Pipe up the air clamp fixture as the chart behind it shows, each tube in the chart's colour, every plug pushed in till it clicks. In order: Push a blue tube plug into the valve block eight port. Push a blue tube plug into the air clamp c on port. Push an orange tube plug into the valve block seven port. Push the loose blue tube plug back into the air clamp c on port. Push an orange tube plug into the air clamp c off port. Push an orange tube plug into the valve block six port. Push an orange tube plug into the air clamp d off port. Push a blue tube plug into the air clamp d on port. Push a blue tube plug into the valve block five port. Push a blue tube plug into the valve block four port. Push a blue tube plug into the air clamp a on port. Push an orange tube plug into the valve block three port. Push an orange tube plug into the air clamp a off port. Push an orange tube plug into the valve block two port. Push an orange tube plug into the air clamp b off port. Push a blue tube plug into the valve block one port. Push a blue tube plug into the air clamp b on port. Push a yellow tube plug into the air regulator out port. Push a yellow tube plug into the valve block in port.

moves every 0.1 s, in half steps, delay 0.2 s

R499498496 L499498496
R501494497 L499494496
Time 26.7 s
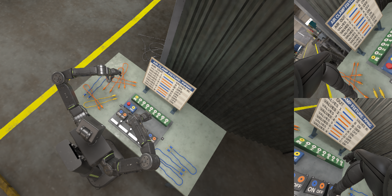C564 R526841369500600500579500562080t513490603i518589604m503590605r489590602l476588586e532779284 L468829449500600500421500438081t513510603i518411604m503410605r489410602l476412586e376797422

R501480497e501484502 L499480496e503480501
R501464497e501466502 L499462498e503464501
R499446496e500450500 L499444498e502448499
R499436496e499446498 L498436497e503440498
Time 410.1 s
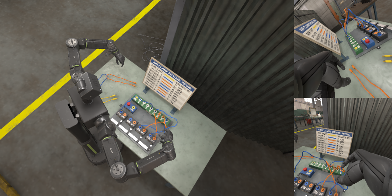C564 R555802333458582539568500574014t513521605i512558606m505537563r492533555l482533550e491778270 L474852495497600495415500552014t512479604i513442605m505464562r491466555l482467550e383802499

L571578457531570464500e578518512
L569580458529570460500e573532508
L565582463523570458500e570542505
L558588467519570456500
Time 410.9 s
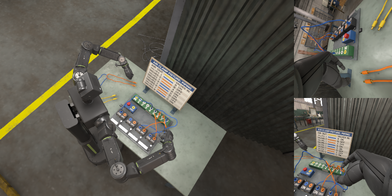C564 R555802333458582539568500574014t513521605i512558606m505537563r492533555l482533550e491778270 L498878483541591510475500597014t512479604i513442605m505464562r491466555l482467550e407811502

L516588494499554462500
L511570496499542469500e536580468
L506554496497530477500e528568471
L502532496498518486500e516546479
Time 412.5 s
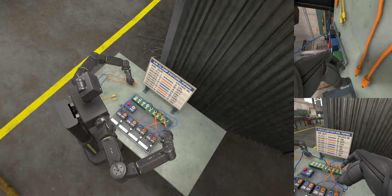C564 R555802333458582539568500574014t513521605i512558606m505537563r492533555l482533550e491778270 L504901480568571482526500597014t512479604i513442605m505464562r491466555l482467550e418835495

L500520500500504500500
L500534500500506500500e519528482
L498544499e520534478
L498542499
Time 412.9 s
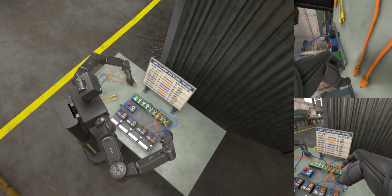C564 R555802333458582539568500574014t513521605i512558606m505537563r492533555l482533550e491778270 L504903480568571481527500596014t512479604i513442605m505464562r491466555l482467550e419836494

L498536499
L497522501
hold
L497502501
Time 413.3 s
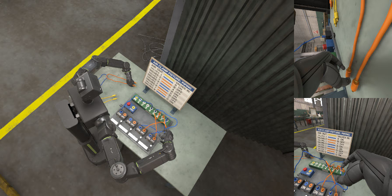C564 R555802333458582539568500574014t513521605i512558606m505537563r492533555l482533550e491778270 L505910480568571480528500596014t512479604i513442605m505464562r491466555l482467550e422841491

hold
hold
L498500499500502500500
hold
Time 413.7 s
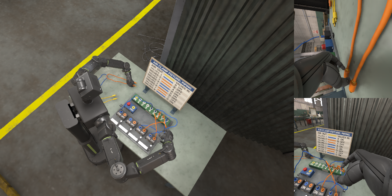C564 R555802333458582539568500574014t513521605i512558606m505537563r492533555l482533550e491778270 L505911480568571480528500596014t512479604i513442605m505464562r491466555l482467550e423842491

L498500499
L497504501
L497506501
hold
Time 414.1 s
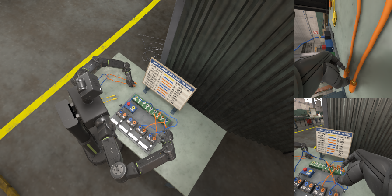C564 R555802333458582539568500574014t513521605i512558606m505537563r492533555l482533550e491778270 L505911480567571479529500596014t512479604i513442605m505464562r491466555l482467550e423842491

hold
hold
Lt500496500i499503500
Lt500495500
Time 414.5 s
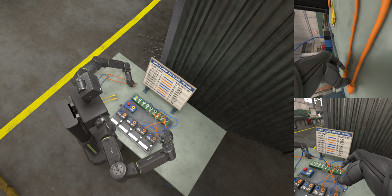C564 R555802333458582539568500574014t513521605i512558606m505537563r492533555l482533550e491778270 L504912480567571479529500596014t512479604i513442605m505464562r491466555l482467550e423842490

Li500504500
Lt500496500i500504500
Lt500496500i500504500
Lt500496500i500505500
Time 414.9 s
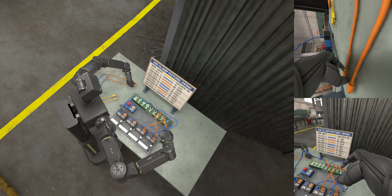C564 R555802333458582539568500574014t513521605i512558606m505537563r492533555l482533550e491778270 L504912480567571479529500596008t512475604i512445605m505464562r491466555l482467550e423842490

Lt500498500i501505500
Lt501492497i501508497
Lt502482493i503517493m500500498r500500498l500500498
Lt503473487i505525487m500500497l501500498
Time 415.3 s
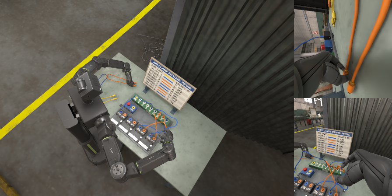C564 R555802333458582539568500574014t513521605i512558606m505537563r492533555l482533550e491778270 L504912480567571479529500596004t512473605i513448606m505464562r491466555l482467550e423842490

Lr500500497
Lt503474488m500500497l501499498
L496498498r500500498
L496494498i505525487m500500497r500500498l500500498
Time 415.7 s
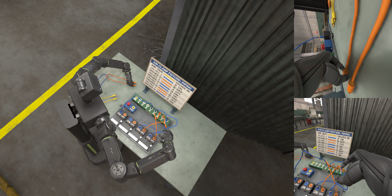C564 R555802333458582539568500574014t513521605i512558606m505537563r492533555l482533550e491778270 L505912480567571479529500596001t513470604i513450605m505463559r492466553l482467548e423842490

L496492498
L498492499m500500497r500500498l500500498
hold
Li505525488m500500498r500499498l500499498
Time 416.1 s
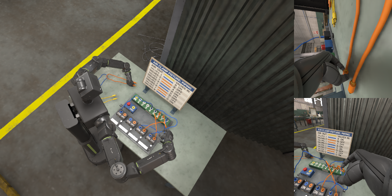C564 R555802333458582539568500574014t513521605i512558606m505537563r492533555l482533550e491778270 L504911480567571479529500596001t513471604i513450605m506463556r492466551l482467546e423842490

hold
hold
Lm500499499r500499499l500499499
L496494500501500498500
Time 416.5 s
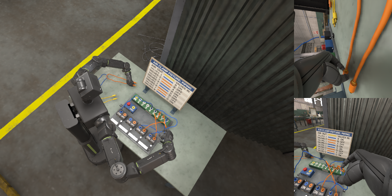C564 R555802333458582539568500574014t513521605i512558606m505537563r492533555l482533550e491778270 L504911480567571479529500596001t513470604i513450605m506463554r492465549l482466544e423842491

L493476501
L486450502500496496500
L474414504500492491500
L463386505498488486500e409440538
L454366506498486484500
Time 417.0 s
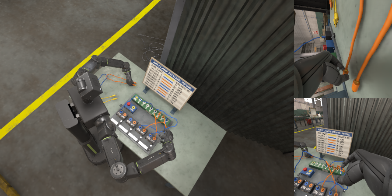C564 R555802333458582539568500574014t513521605i512558606m505537563r492533555l482533550e491778270 L504908480568570480529500596002t513470604i513450605m506462553r492465548l482465543e420840492

L451358507497486481500
L449358506497486481500
L451358507497486483500
L453356503498484486500
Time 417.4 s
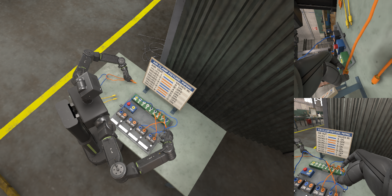C564 R555802333458582539568500574014t513521605i512558606m505537563r492533555l482533550e491778270 L499890481574565485522498598002t513470604i513450605m506462553r492465548l482465543e404830498

L455354502498482490500
L459354499496482494500
L461354498496482498500
L465352495495480502500
